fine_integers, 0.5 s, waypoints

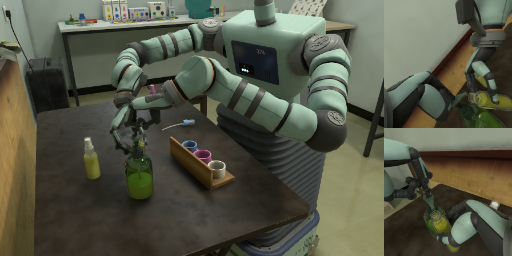R 635 40 845, -19 70 -69, 97 2 -24, 25, tips 11 19 104, 18 56 106, 3 57 106. L 658 83 906, 30 -18 -94, -81 47 -35, 0, tips 18 -37 68, 14 -41 105, 5 -37 63. Base. Camera 971 662 1235, -57 -69 -44, -77 64 -1
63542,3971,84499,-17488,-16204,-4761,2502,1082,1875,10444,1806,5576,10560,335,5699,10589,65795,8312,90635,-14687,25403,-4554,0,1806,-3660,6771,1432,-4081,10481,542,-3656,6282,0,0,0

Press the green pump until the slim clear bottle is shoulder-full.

63637,3965,84340,-17498,-16184,-4741,1100,1437,4865,9354,1690,3611,9853,392,4547,10156,65732,8284,90990,-14732,25427,-4548,0,1853,-3743,6790,1428,-4073,10520,529,-3635,6328,-4,5,4
